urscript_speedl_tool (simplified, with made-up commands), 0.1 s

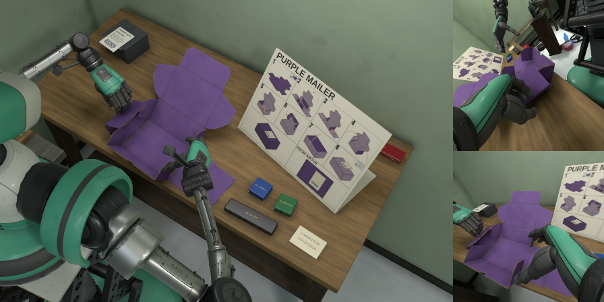R -136 1156 737, -57 73 38, 54 -1 84, 96, tips 15 -8 124, 21 102 125, 4 103 126, -13 103 122, -28 101 104. L -357 1218 956, 10 99 -8, -73 13 68, 26, tips 15 -26 124, 21 -68 125, 4 -67 125, -13 -68 121, -28 -70 109. Base. Camera 2103, 0 84 54, 100 0 0

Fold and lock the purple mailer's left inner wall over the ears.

right: speedl(in_tool([-0.022, 0.021, 0.009, -0.07, 0.12, 0.05]), a=5)
right: rq_move(0)
right: set_thumb([-0.001, -0.019, 0.000])
right: set_index([0.000, 0.011, 0.002])
right: set_middle([0.000, 0.011, 0.005])
right: set_ring([0.000, 0.000, 0.000])
right: set_little([0.000, 0.000, 0.000])
left: speedl(in_tool([0.000, 0.000, 0.000, 0.00, 0.00, 0.00]), a=5)
left: rq_move(184)
left: set_thumb([0.000, 0.000, 0.000])
left: set_index([0.000, 0.000, 0.000])
left: set_middle([0.000, 0.000, 0.000])
left: set_ring([0.000, 0.000, 0.000])
left: set_little([0.000, 0.000, 0.000])
set_base([0.000, 0.000, 0.00])
